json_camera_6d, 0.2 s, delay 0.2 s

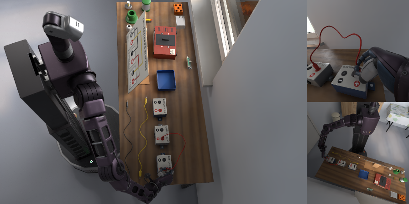R 67 339 1408, 5 -47 88, 100 2 -4, 0, tips 17 32 88, 17 44 90, 6 38 52, -8 36 47, -18 35 42. Base. Camera 1503, 7 -37 -92
{"arm": {"position": [0.067, 0.339, 1.408], "rotation": [-0.003, -0.883, -0.468, 0.999, 0.019, -0.042], "gripper": 0.000, "thumb": [0.017, 0.032, 0.088], "index": [0.017, 0.044, 0.090], "middle": [0.006, 0.038, 0.052], "ring": [-0.008, 0.036, 0.047], "little": [-0.018, 0.035, 0.042]}, "base": [0.000, 0.000, 0.000]}

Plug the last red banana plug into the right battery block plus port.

{"arm": {"position": [0.061, 0.344, 1.419], "rotation": [0.007, -0.886, -0.463, 0.999, 0.024, -0.030], "gripper": 0.000, "thumb": [0.017, 0.047, 0.081], "index": [0.020, 0.029, 0.081], "middle": [0.006, 0.038, 0.052], "ring": [-0.008, 0.036, 0.047], "little": [-0.018, 0.035, 0.042]}, "base": [0.000, 0.000, 0.000]}
